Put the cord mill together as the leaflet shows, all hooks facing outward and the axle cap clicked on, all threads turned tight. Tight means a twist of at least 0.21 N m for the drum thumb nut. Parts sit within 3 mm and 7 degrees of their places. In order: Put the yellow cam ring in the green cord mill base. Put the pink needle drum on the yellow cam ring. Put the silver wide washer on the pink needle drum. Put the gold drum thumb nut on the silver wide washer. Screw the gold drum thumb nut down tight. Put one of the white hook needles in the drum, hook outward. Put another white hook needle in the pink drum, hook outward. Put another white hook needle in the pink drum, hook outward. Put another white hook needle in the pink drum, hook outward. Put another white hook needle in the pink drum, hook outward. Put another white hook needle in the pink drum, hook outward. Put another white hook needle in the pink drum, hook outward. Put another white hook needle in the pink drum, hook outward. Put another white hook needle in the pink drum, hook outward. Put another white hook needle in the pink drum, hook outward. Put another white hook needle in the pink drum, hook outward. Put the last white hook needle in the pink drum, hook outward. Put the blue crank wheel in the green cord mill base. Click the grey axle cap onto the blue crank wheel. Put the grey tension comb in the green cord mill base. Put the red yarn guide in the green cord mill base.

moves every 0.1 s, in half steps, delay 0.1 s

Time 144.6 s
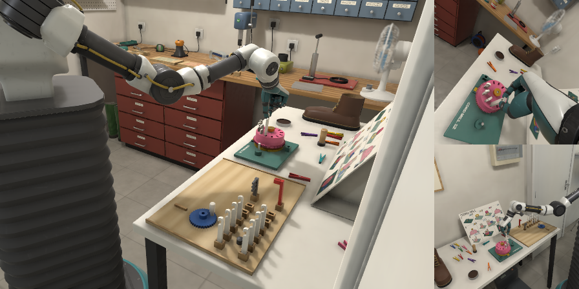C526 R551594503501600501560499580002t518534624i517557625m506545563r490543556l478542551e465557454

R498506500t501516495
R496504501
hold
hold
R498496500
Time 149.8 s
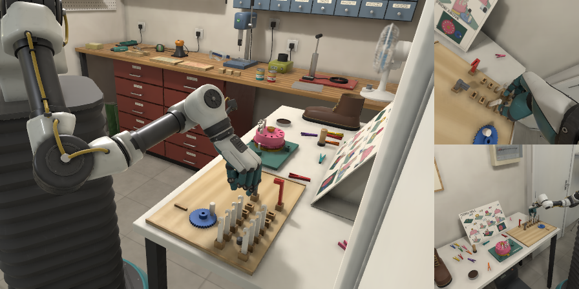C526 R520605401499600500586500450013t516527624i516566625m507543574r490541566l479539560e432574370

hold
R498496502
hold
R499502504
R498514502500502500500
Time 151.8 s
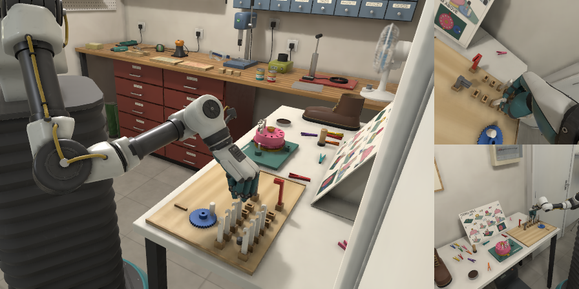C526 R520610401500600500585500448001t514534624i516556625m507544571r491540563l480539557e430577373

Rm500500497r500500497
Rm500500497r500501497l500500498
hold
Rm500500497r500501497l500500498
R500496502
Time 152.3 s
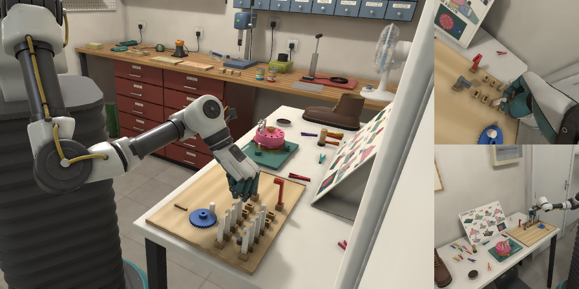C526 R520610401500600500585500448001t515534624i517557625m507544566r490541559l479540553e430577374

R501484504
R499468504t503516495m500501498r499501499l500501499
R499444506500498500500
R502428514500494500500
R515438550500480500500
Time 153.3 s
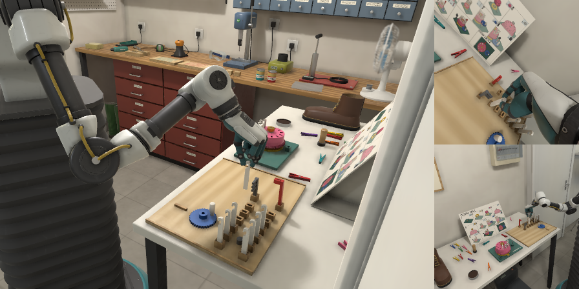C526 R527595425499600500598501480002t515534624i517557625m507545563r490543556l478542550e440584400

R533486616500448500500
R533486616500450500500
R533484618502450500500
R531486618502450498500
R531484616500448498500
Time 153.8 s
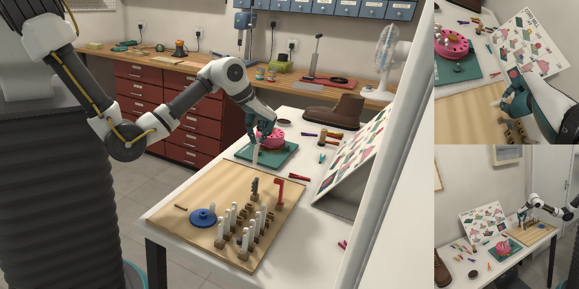C526 R536593454499600500597501524002t515534624i517557625m507545563r490543556l478542550e448582426

R531484616500448500500
R533484616502450500500
R531486616502450500500t504516494
R531486616502450498500
R531484614502450498500
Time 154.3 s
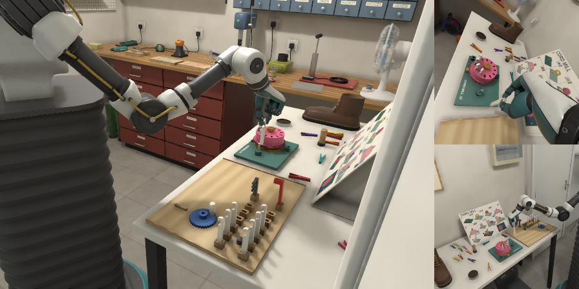C526 R545590483499600499577501563001t516534624i517557626m507545563r490543556l478542550e459568445

R528492603500456500500
R523502585500462500500
R512514555502476500500
R504522524502490498500
R498518502t501515495
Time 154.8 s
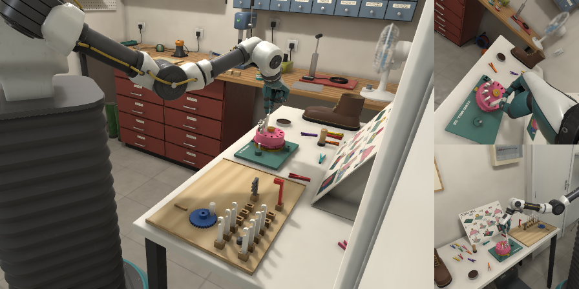C526 R551591505499600499554501584001t517535624i517557626m507545563r490543556l478542550e467553455

hold
hold
hold
hold
hold
R496496499
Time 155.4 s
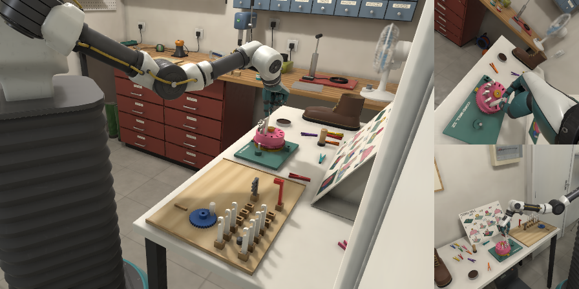C526 R551593504500600500554500584002t517534624i517557626m507545563r490543556l478542550e466554454

R495496497
hold
hold
hold
R496500499502500498500
R497502496504500497500
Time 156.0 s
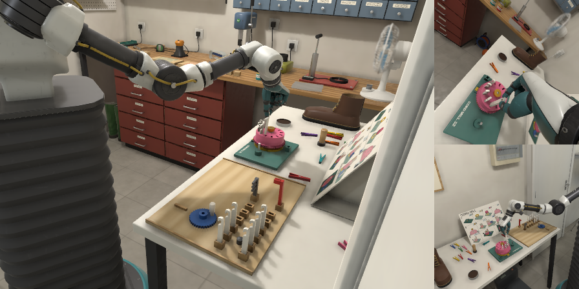C526 R551593504500600500554500584002t517534624i517557626m507545563r490543556l478542550e466555454

R497508496504500497500
R498508498
R494508501
R496504503
hold
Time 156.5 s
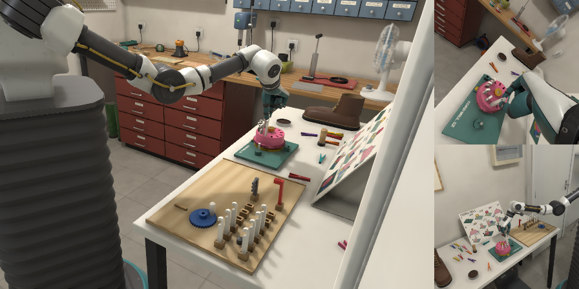C526 R551595503501600501554498584002t517534624i517557626m507545563r490543556l478542550e465556453

Rt500515495i502483493
hold
hold
hold
R496510501
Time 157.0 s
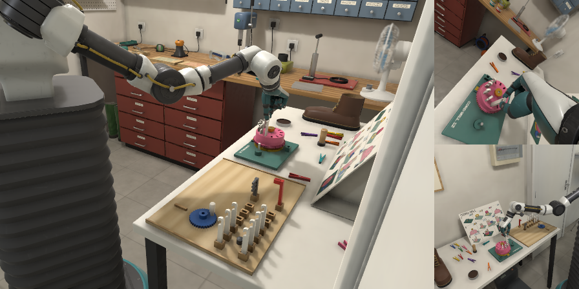C526 R551596504501600501554498584002t516534624i516557625m507545563r490543556l478542550e465556453

R496524501
R496540501
R496544501500504500500
R491536506500522500500
R484520511500542500500
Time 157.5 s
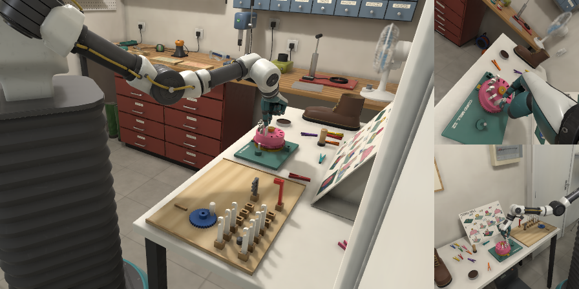C526 R551604504501600501556498583002t516534624i516557625m507545563r490543556l478542550e464558453

R479506518500558500500
R477498520500562498500
R483496519500554498500
R488496514500540498500t501512496i502487495
R493498507498522500500t501504499i501496499
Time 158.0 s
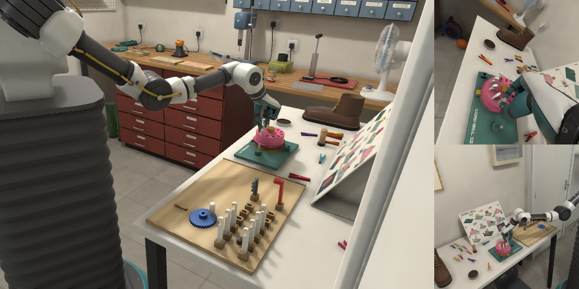C526 R547606508502600501586498550002t515534624i516557625m507545563r490543556l478542550e454563460

R496498501t500499500i500501500
R498498500t500497500i500503500
R498498500500500500500t500495500i499505500
Rt500493500i499509499m500499505r500498504l500499504
Rt500496500i499507500m500499504r500499504l500499503
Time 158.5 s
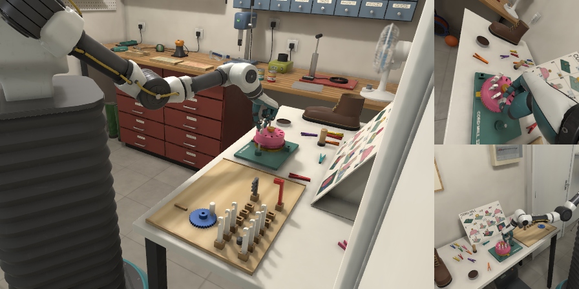C526 R547606508501600500589499545008t515530624i516561626m507545563r490543556l478542551e454563460

R496496501m500499508r500498507l501498506
R496488501i500501500l501499502
R496476501m499501504r500500504l500500502
R496460491500502500500i500499500m499500502r500500502l500500502
R493444473500508500500m500500502r500500502
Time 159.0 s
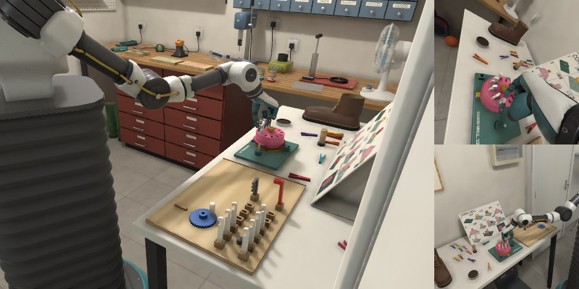C526 R547604508501600500589499545014t515527624i515567625m506544571r490541564l478540556e454563460

R489450441500514500500m500500502
R487472407500522500500m500500502r500500502l501500502
R485494383498528500500
R483502373498532500500
R484500375500532502500
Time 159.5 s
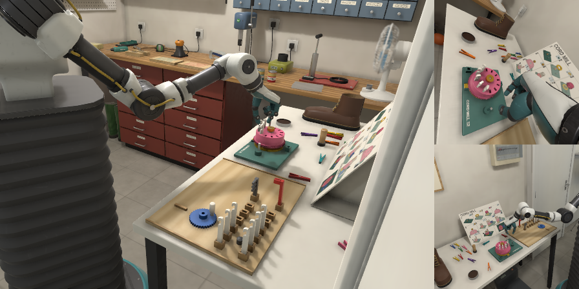C526 R544597488502600500596498529013t515527624i515567625m506543574r490541566l479540559e449574450

R484502377500532502500
R484500377498532502500
R484502375498532500500
R484500375498530500500
R484502375500530500500
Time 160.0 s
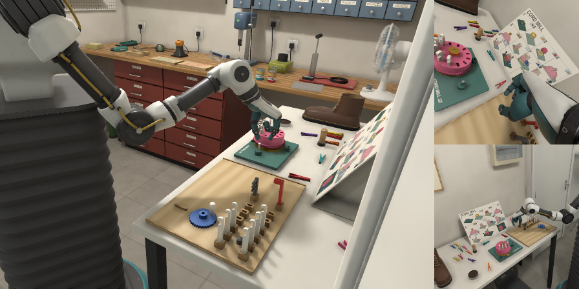C526 R541598457501600500600499502013t515527624i515566625m506543574r490541566l479540559e446582429

R484500375500530502500
R484500375498532502500
R484498377498532500500
R484500377498530500500
R483500379500530500500
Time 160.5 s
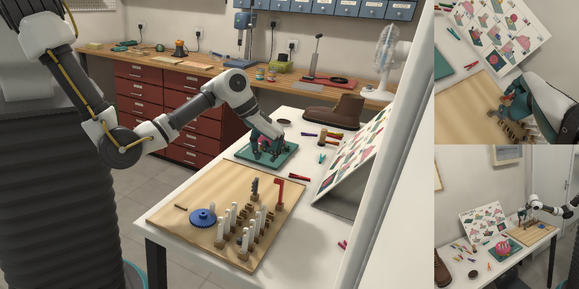C526 R537599426501600500597499475013t515527624i515566625m506543574r490541566l479540559e444582400

R484500377500532502500
R485504381500530502500
R487508395498526500500
R488516421498520500500
R493524459
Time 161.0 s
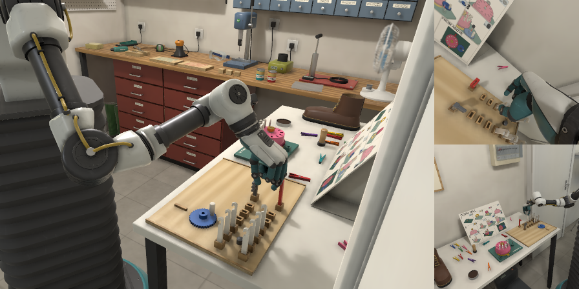C526 R534601396500600500588500452013t515527624i515566625m506543574r490541566l479540559e441569370

R498522488500504500500
R500512500
hold
hold
hold
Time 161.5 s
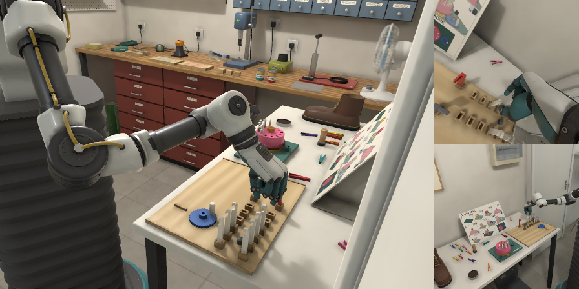C526 R533605393500600500586500450013t515527624i515566625m506543574r490541566l479540559e440569369

hold
hold
R501496504
hold
hold
R498498502
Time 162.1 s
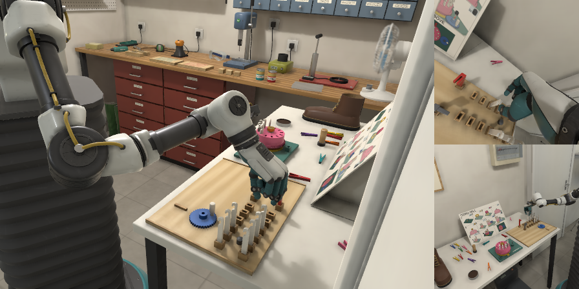C526 R533605393500600500587500450013t515527624i515566625m506543574r490541566l479540559e440569369

hold
R498500502
R496508503500502500500
R494518501500504500500
R496524501
R498524500t500504500i500495500
R498516502
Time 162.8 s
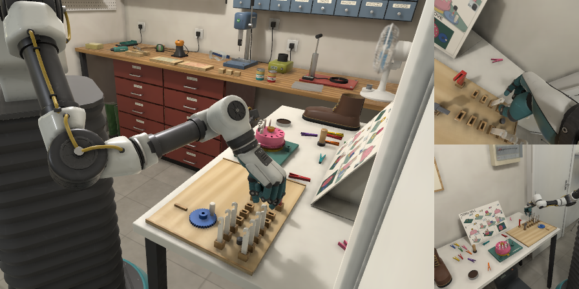C526 R533609393500600500586500448013t515527624i515566625m506543574r490541566l479540559e438572371

Ri500494500
Rt500503500i501494500
Rt500503500i501494500
R500498502i501494500
Rt500499500i500498499
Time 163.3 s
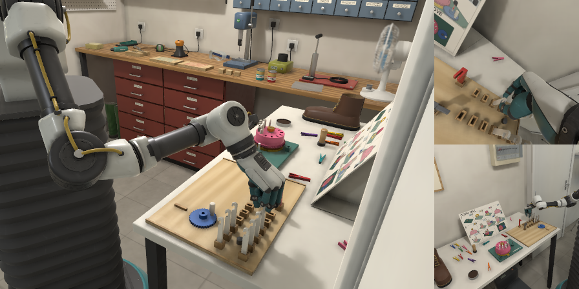C526 R533611393500600500586500448004t515532624i516558626m506543574r490541566l479540559e438573372

Rt501506498i501493497m500500499r500500499
Rt501513496i502488495m500500497r500500497l500500497
Rt502518494i503485494
R498490500m500500497r500500497
R498480502i502485494m500500497r500500497l501501498
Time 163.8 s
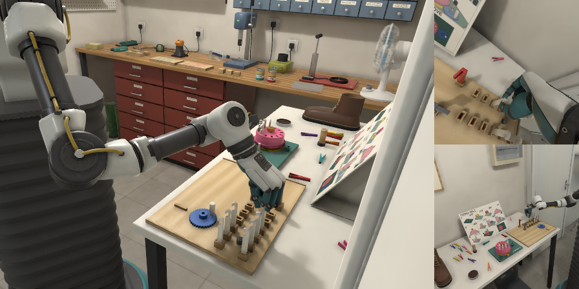C526 R533611393500600500586500448002t515533624i517556625m506543571r490541564l479540557e438572372

R498460502t502515495m500500497l501501498
R498436502m500500497r500500497l501501498
R503432526500492500500m500500497r500500497l500500498
R510448565500476502500
R514470601500462502500m500500497r500501497l500500498
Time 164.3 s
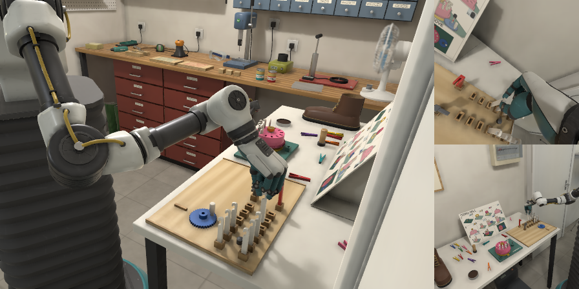C526 R533599396500600500587500451002t515533624i516556625m506544567r490541560l479541554e442570372

R516480615500454500500
R517486617500454500500
R519486617500454500500m500501498r500501498l500501499
R519488617500454500500
R516488615500452500500
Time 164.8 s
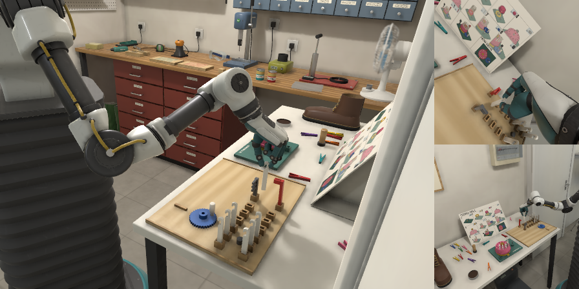C526 R538595424499600500599501488002t515533624i516556625m506544564r490542557l478541552e448580399

R516486615500454500500
R517484617500454498500
R517486617502454498500
R514486615502454500500
R516486615500454500500
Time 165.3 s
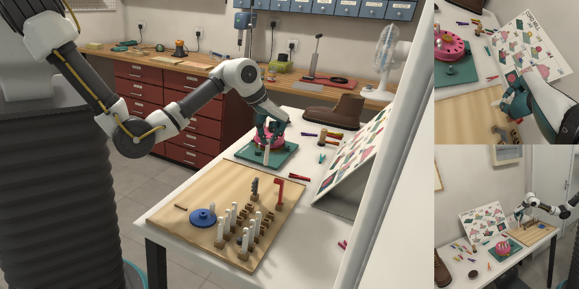C526 R543593453499600499596501528002t515533624i516556625m506545563r490542556l478542551e453579424

R516486615500454500500
R514486615500452500500
R514484615502452498500
R514484615502454498500
R514484615502456500500
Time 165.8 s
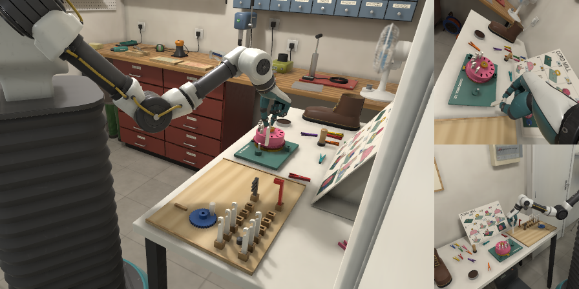C526 R548590481499600499577501564002t515533624i516556625m506545563r490542556l478542551e461567443

R513488609500458500500
R513498593502462500500
R508510566502472498500
R502520534
R498520511
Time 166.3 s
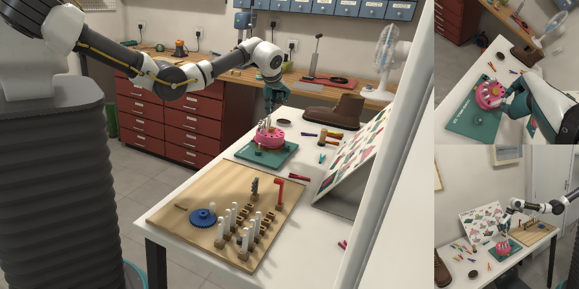C526 R551590504500600499554501584002t515533624i516556625m506545563r490542556l478542551e467553455

R498510498500500500500
hold
hold
R496498501
hold
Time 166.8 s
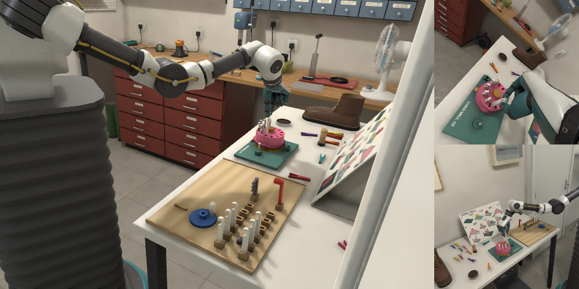C526 R551593504500600499553501585002t515533624i516556625m506545563r490542556l478542551e467553454

hold
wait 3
R494500499500506500500
R491502497500510502500
R492506499500510502500
R496506501
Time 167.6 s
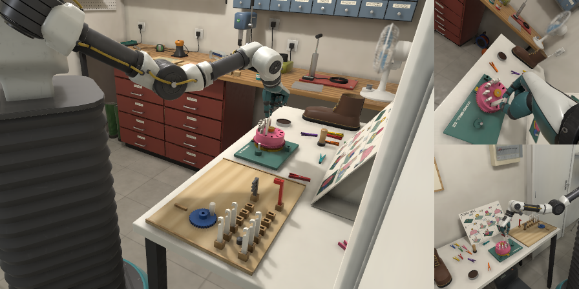C526 R551594504499600499557501582002t515533624i516556625m506545563r490542556l478542551e466555454

R496510501
R498508500
hold
hold
hold
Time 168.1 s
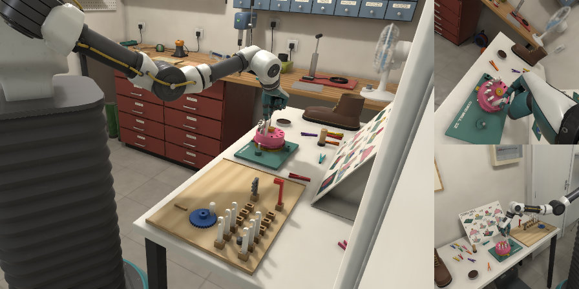C526 R551596504498600499558501582002t515533624i516556625m506545563r490542556l478542551e466555454

R496498499
R496508499
R496522501
R496540501
R494546501500504498500
